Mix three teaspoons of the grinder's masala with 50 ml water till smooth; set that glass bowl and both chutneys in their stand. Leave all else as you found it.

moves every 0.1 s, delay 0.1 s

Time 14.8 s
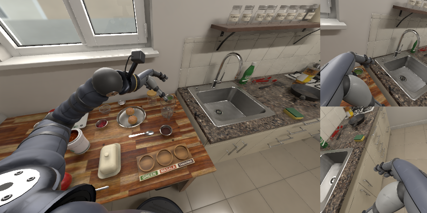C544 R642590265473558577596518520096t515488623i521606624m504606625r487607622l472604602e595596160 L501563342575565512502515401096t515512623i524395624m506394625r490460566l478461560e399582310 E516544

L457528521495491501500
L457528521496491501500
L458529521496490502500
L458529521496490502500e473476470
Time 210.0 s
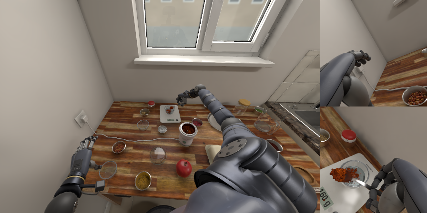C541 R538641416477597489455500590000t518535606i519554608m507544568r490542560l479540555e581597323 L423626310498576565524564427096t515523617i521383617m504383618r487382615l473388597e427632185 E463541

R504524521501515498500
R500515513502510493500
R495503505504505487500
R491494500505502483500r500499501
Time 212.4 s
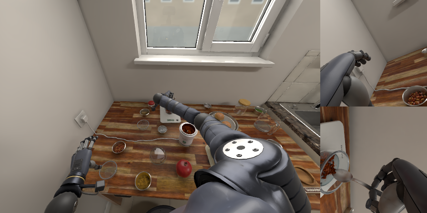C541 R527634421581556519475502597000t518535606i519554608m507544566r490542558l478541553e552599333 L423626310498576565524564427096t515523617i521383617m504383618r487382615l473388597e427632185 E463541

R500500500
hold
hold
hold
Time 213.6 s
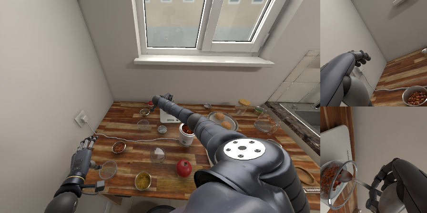C541 R526642424580558515482500598000t518535606i519554608m507544566r490542558l478541553e544600333 L423626310498576565524564427096t515523617i521383617m504383618r487382615l473388597e427632185 E463541

R499500484
R508500485
R515500491
R518500499
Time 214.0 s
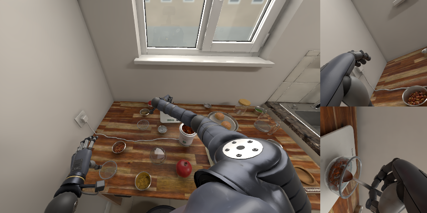C541 R525642418580558515481500598000t518535606i519554608m507544565r490542558l479541552e548601332 L423626310498576565524564427096t515523617i521383617m504383618r487382615l473388597e427632185 E463541

R517499507
R511500513
R503500516
R494500515
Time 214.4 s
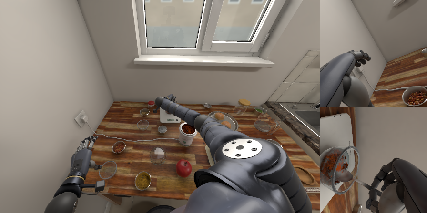C541 R531642421580558515482500598000t518535606i519554608m507544565r490542558l479541552e552601332 L423626310498576565524564427096t515523617i521383617m504383618r487382615l473388597e427632185 E463541

R486499509
R481499502
R482500494
R488500488
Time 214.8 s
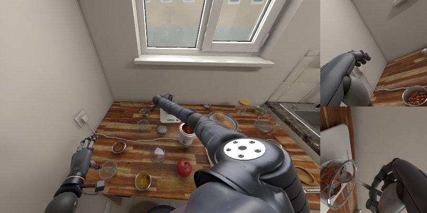C541 R526642424580558515482500598000t518535606i519554608m507544565r490542558l479541552e544599334 L423626310498576565524564427096t515523617i521383617m504383618r487382615l473388597e427632185 E463541

R496500484
R505500484
R514500490
R518500497
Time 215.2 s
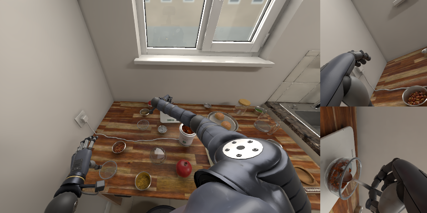C541 R525642418580558515481500598000t518535606i519554608m507544565r490542558l479541552e547602332 L423626310498576565524564427096t515523617i521383617m504383618r487382615l473388597e427632185 E463541

R517500505
R513500511
R505499515
R497500515
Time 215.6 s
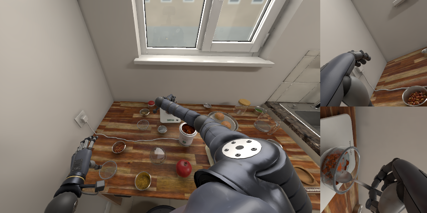C541 R531642421580558515482500598000t518535606i519554608m507544565r490542558l479541552e552601332 L423626310498576565524564427096t515523617i521383617m504383618r487382615l473388597e427632185 E463541

R488500511
R482500504
R482500496
R486500489
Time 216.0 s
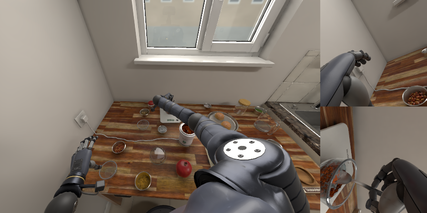C541 R527642425580558515482500598000t518535606i519554608m507544565r490542558l479541552e544600333 L423626310498576565524564427096t515523617i521383617m504383618r487382615l473388597e427632185 E463541

R493500485
R502500484
R512500488e520501497
R517500494
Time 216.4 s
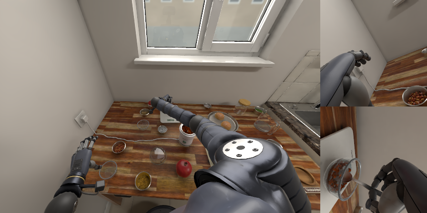C541 R524642418580558515481500598000t518535606i519554608m507544565r490542558l479541552e546602332 L423626310498576565524564427096t515523617i521383617m504383618r487382615l473388597e427632185 E463541

R518500503
R515500509
R508499514
R500500516
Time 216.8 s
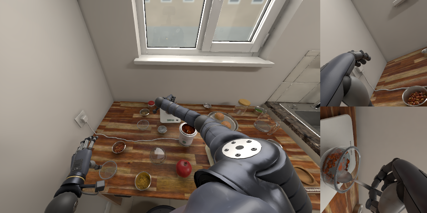C541 R531642420580558515482500598000t518535606i519554608m507544565r490542558l479541552e552601332 L423626310498576565524564427096t515523617i521383617m504383618r487382615l473388597e427632185 E463541

R490500513
R483499507
R481500498
R484500491
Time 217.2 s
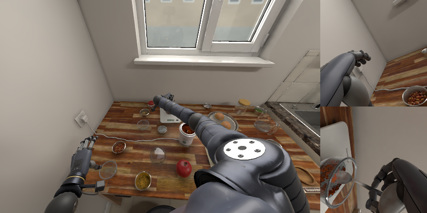C541 R527642425580558515482500598000t518535606i519554608m507544565r490542558l479541552e545599334 L423626310498576565524564427096t515523617i521383617m504383618r487382615l473388597e427632185 E463541

R491500486
R499500484
R509500487
R516500492
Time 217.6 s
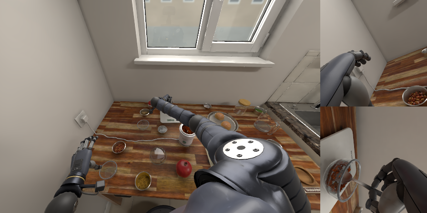C541 R524642419580558515481500598000t518535606i519554608m507544565r490542558l479541552e546601332 L423626310498576565524564427096t515523617i521383617m504383618r487382615l473388597e427632185 E463541

R519500500
R517500507
R510500513
R502499516
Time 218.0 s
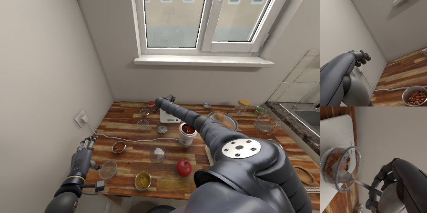C541 R530642419580558515482500598000t518535606i519554608m507544565r490542558l479541552e552601331 L423626310498576565524564427096t515523617i521383617m504383618r487382615l473388597e427632185 E463541

R492500514
R485500509
R482500501
R482500493500500500500
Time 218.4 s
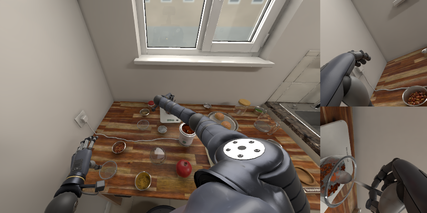C541 R527642425580558515482500598000t518535606i519554608m507544565r490542558l479541552e546600333 L423626310498576565524564427096t515523617i521383617m504383618r487382615l473388597e427632185 E463541

R488500487
R496501484t500504498
R507500486
R513500489e521501498
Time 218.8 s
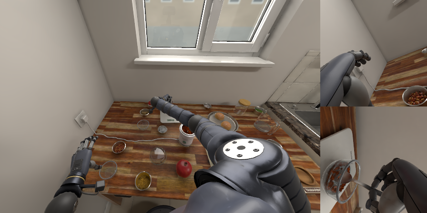C541 R523642420580558515482500598000t518535606i519554608m507544565r490542558l479541552e545601332 L423626310498576565524564427096t515523617i521383617m504383618r487382615l473388597e428632185 E463541

R510500494
hold
hold
hold
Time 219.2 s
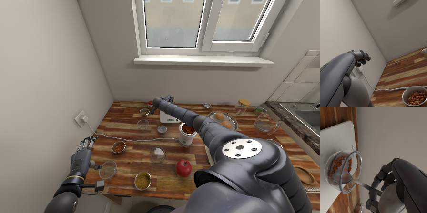C541 R527642417580558515482500598000t518535606i519554608m507544565r490542558l479541552e550601332 L423626310498576565524564427096t515523617i521383617m504383618r487382615l473388597e427632185 E463541

hold
hold
R509500503
R516500506
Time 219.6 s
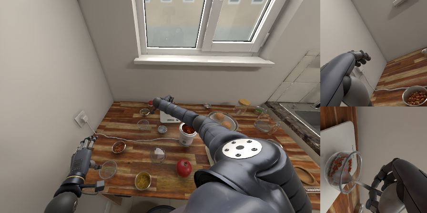C541 R527642417580558515482500598000t518535606i519554608m507544565r490542558l479541552e550601332 L423626310498576565524564427096t515523617i521383617m504383618r487382615l473388597e427632186 E463541

R516499512
R508500517
R495500518
R484499514
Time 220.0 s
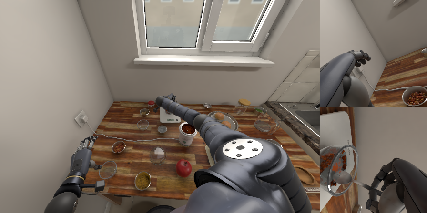C541 R532642422580558514482501598000t518535606i519553608m507544565r490542558l479541552e551600333 L423626310498576565524564427096t515523617i521383617m504383618r487382615l473388597e427632186 E463541

R475497504501500498500
R471496493501500496500
R477496484501500495500
R488496479
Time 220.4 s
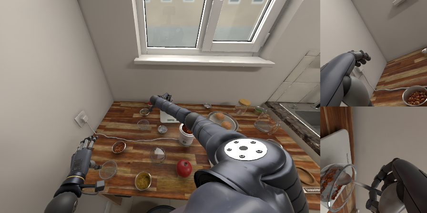C541 R523641424582556514482501598000t518535606i519553608m507544565r490542558l479541552e541599334 L423626310498576565524564427096t515523617i521383617m504383618r487382615l473388597e427632185 E463541

R505499480500499500500
R520502485500500503500
R529504495499500504500i501496498m500500501l500500501
R530504505499500504500
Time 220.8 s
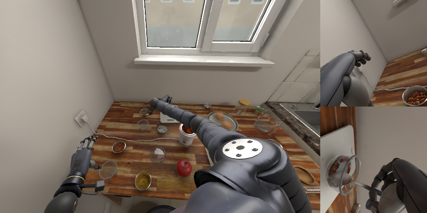C541 R525641416581556515482500598000t518535606i519553608m507544565r490542558l479541552e547602332 L423626310498576565524564427096t515523617i521383617m504383618r487382615l473388597e427632186 E463541

R522503514
R510501520499501501500
R496500520t500505498m500500499
R485499516
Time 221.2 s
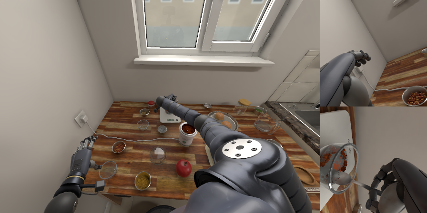C541 R533642421580559514482501598000t518535606i519553608m507544566r490542558l478541553e552601332 L423626310498576565524564427096t515523617i521383617m504383618r487382615l473388597e427632186 E463541

R476498507501499498500m499500500
R472496497502499497500
R475495486502500496500
R483496479501500496500
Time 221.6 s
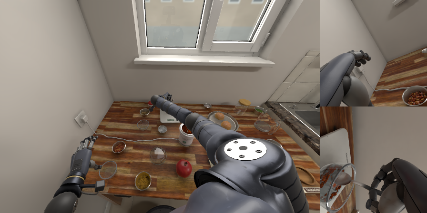C541 R523641424581556515482500598000t518535607i519554608m506544565r490542558l478541553e541599334 L423626310498576565524564427096t515523617i521383617m504383618r487382615l473388597e427632185 E463541

R499499479l500500499e515505496
R516502483499500501500
R527504492499500504500
R531504502499501505500
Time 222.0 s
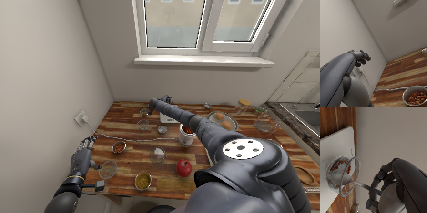C541 R523641417582554516481500598000t518535607i519554608m506544565r490542558l478541552e547602332 L423626310498576565524564427096t515523617i521383617m504383618r487382615l473388597e428632186 E463541

R525502512
R514501519499500501500
R500499521
R489499518
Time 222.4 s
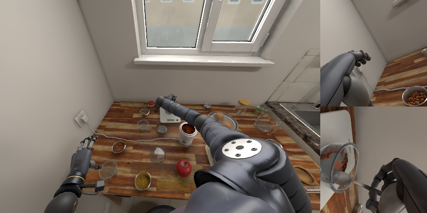C541 R533642422580558514482501598000t518535607i519554608m506544565r490542558l478541552e552600332 L423626310498576565524564427096t515523617i521383617m504383618r487382615l473388597e427632185 E463541

R479498510501500499500l501500501
R473498500501500498500r500500501
R473496488501499496500
R479495480501500495500
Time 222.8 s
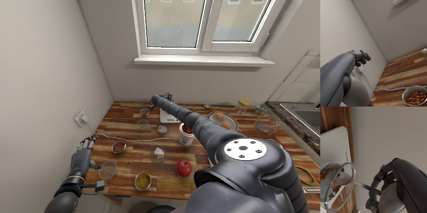C541 R523641425581557514482501598000t518535607i519554608m506544565r490542558l479541553e542599334 L423626310498576565524564427096t515523617i521383617m504383618r487382615l473388597e427632185 E463541

R494498479501500498500r500500499
R510501481500500501500
R525503489499500503500t501505497
R532504499499500505500
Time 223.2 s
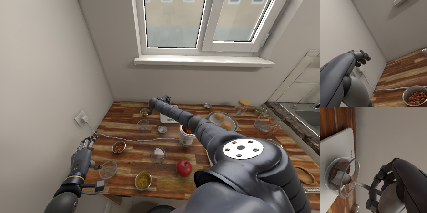C541 R523641416582555515481500598000t518535607i519554608m506544565r490542558l479541553e545602332 L423626310498576565524564427096t515523617i521383617m504383618r487382615l473388597e427632186 E463541

R528503510499500504500
R517501517l500500499
R503500520
R492500519
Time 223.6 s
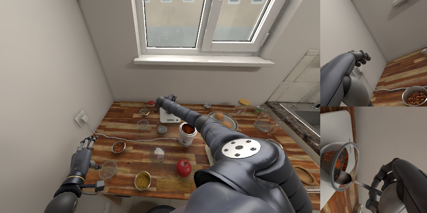C541 R533642421580559515482500598000t518535607i519554608m506544565r490542558l479541553e553601331 L423626310498576565524564427096t515523617i521383617m504383618r487382615l473388597e427632185 E463541

R482499513500500499500
R475498503501500498500l500500501
R472496492501500496500r500500501e480498502
R475495483501500495500
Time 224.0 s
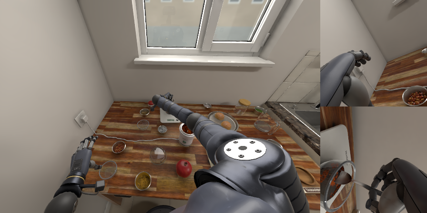C541 R524642425581557515482501598000t518535607i519554608m506544565r490542558l478541553e543599334 L423626310498576565524564427096t515523617i521383617m504383618r487382615l473388597e427632185 E463541

R489496479
R505500479500500500500r500500499
R523503487500500503500
R532505496499500506500
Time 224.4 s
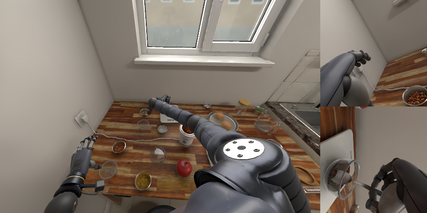C541 R522640417582555516481500598000t518535607i519554608m506544565r490542558l478541553e544601332 L423626310498576565524564427096t515523617i521383617m504383618r487382615l473388597e428632186 E463541

R529504506r499500500
R520501514
R507500520
R496500521l501500499
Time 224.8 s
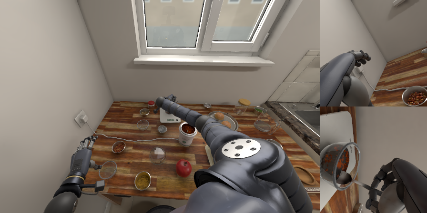C541 R533642420580558515482500598000t518535607i519554608m506544565r490542558l478541553e553601331 L423626310498576565524564427096t515523617i521383617m504383618r487382615l473388597e427632186 E463541

R484500515
R477499507
R473496495501500497500
R473494485502500494500
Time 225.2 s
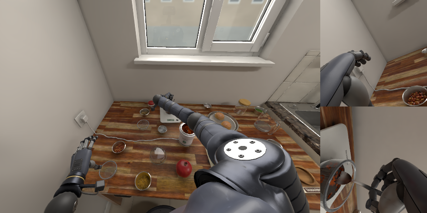C541 R526642426580558515482500598000t518535606i519554608m506544565r490542558l479541553e544599334 L423626310498576565524564427096t515523617i521383617m504383618r487382615l473388597e427632185 E463541

R484496478
R497498478500500498500
R504499487
R503500496
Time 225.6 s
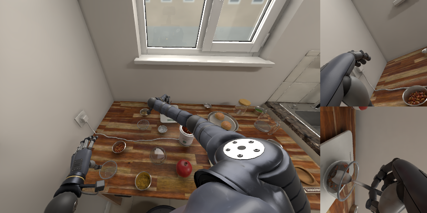C541 R520640417583553516481500598000t518535606i519554608m506544565r490542558l479541553e543602332 L423626310498576565524564427096t515523617i521383617m504383618r487382615l473388597e427632186 E463541

hold
R499500500
hold
hold
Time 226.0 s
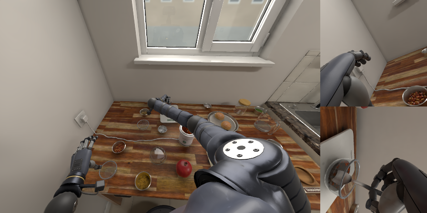C541 R521640417583553515482500598000t518535606i519554608m506544565r490542558l479541553e544602332 L423626310498576565524564427096t515523617i521383617m504383618r487382615l473388597e427632185 E463541

R514501497499500503500
R527503496499500506500
R532504502e530496498
R527503511499500502500
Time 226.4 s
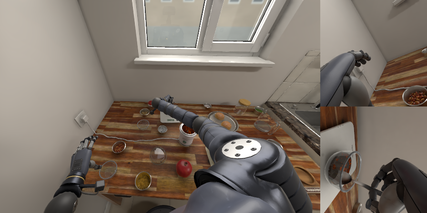C541 R528641416580558515482500598000t518535606i519554608m506544565r490542558l479541553e550602331 L423626310498576565524564427096t515523617i521383617m504383618r487382615l473388597e427632185 E463541

R514502520
R501501523
R487500519
R478499512
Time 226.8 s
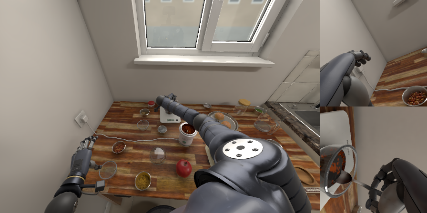C541 R533642423580558514482501598000t518535606i519554608m506544565r490542558l479541553e550600333 L423626310498576565524564427096t515523617i521383617m504383618r487382615l473388597e427632185 E463541

R471497499501500498500r500500501l500500501
R470495488502500495500
R478495480502500495500
R492497476r500501499l501500499
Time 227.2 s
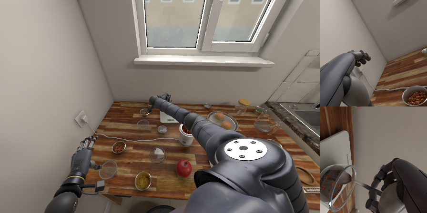C541 R520641423582555515482500598000t518535606i519554608m506544565r490542559l478541553e539599334 L423626310498576565524564427096t515523617i521383617m504383618r487382615l473388597e427632185 E463541

R512501480500500501500
R527504488499500504500l501500500
R533504499498500505500m500500501r500500501
R529503509
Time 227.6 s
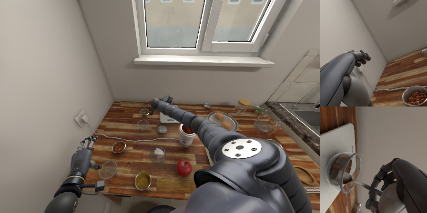C541 R526642416581557515482500598000t518535606i519554608m506544565r490542558l479541553e548603331 L423626310498576565524564427096t515523617i521383617m504383618r487382615l473388597e427632185 E463541

R518501518m501500500
R506501522500501501500r500500499
R491500521m500500499l500500499
R481499515500500500500
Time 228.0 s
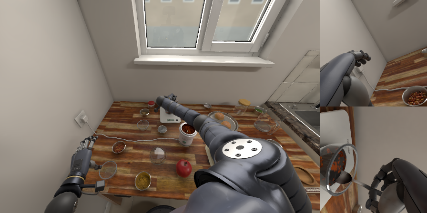C541 R533642424580559514483500598000t518535606i519554608m507544566r490542558l479541553e551601332 L423626310498576565524564427096t515523617i521383617m504383618r487382615l473388597e427632185 E463541

R472497503501499497500m500500501r500500501l500500501
R469495492501499495500
R475496481501500496500l501500500
R487497476501500497500m500500499r500500499e507506496
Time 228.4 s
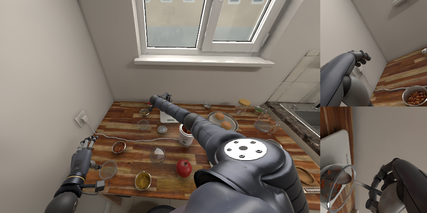C541 R523641425582556515482501598000t518535606i519554608m507544566r490542559l478541554e539599334 L423626310498576565524564427096t515523617i521383617m504383618r487382615l473388597e427632185 E463541

R507500479500500500500
R523503485499500503500
R531504496499500504500m500500501r500500501l500500501
R532503506499500504500m500500501
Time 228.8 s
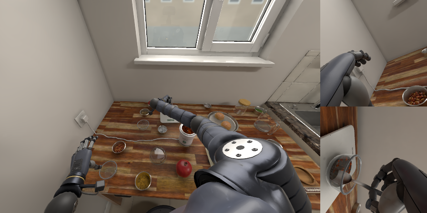C541 R525641416581556515481500598000t518535606i519554608m507544565r490542558l479541553e547602332 L423626310498576565524564427096t515523617i521383617m504383618r487382615l473388597e427632185 E463541

R523502516r499500500l501500500
R510501522m500500499r500500499l500500499
R495500522
R483499517
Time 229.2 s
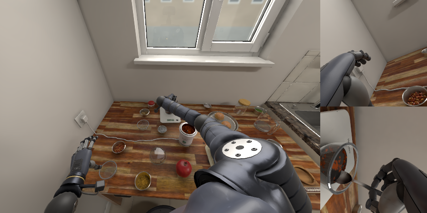C541 R533642422580559515482501598000t518535606i519554608m507544566r490542559l479541553e552601332 L423626310498576565524564427096t515523617i521383617m504383618r487382615l473388597e427632186 E463541

R474498506501500498500m500500501r500500501l501500501
R469496495501500497500
R473495484501500496500
R483496477501500496500r500500499
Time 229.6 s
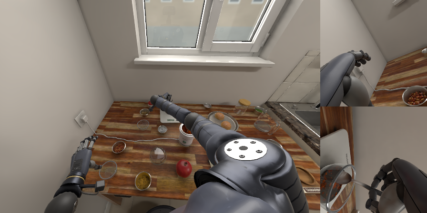C541 R522641424582556515482501598000t518535606i519554608m507544566r490542559l479541554e540599334 L423626310498576565524564427096t515523617i521383617m504383618r487382615l473388597e427632185 E463541

R502499477501500499500m500500499l500500499
R519502482500500502500
R530504493499500504500
R533504503498500504500
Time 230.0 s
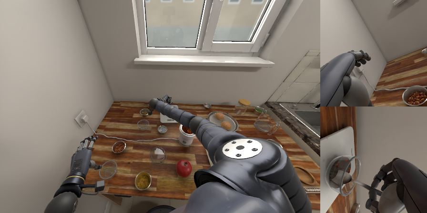C541 R524641416582555516481500598000t518535606i519554608m507544565r490542558l479541553e546603331 L423626310498576565524564427096t515523617i521383617m504383618r487382615l473388597e427632186 E463541

R525502514499501503500e515492503
R514501520
R499500522
R486500519
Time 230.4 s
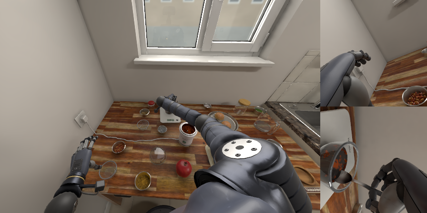C541 R533642422580559514482500598000t518535606i519554608m507544565r490542558l479541553e553600332 L423626310498576565524564427096t515523617i521383617m504383618r487382615l473388597e427632185 E463541

R476498510500499499500
R470497499501499497500m500500501r500500501l500500501
R472495487501500496500
R479495479501500495500
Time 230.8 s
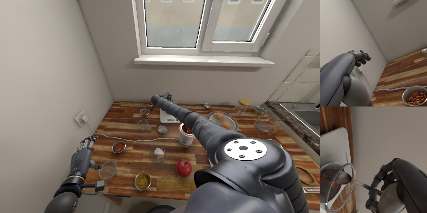C541 R523641425581556515482500598000t518535606i519554608m507544566r490542559l478541553e541599334 L423626310498576565524564427096t515523617i521383617m504383618r487382615l473388597e427632185 E463541

R496498477501500498500r500500499l500500499
R512502480500500501500m500500499
R528504490499500504500l501500500
R534504500499500505500
